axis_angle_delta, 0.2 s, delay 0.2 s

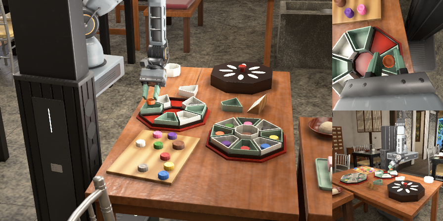R 107 -243 78, -71 -8 -70, -11 99 -1, 32. Base. Camera -1519 -919 834, 85 32 -42, 34 -94 -2

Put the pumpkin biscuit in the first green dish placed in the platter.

position: 0.0 -0.1 -0.2; rotation: 0.02 -0.84 -0.54 0.6; gripper: 3.0
base: 0.0 0.0 0.0
